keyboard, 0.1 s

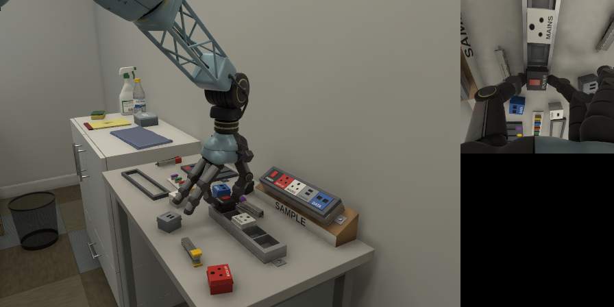R -17 399 843, -3 100 -1, -86 -3 -52, 38, tips 0 -32 176, 30 115 164, 0 29 178, -30 119 162. Camera 459, 0 32 95, 100 1 0

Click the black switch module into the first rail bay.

> f2 x15
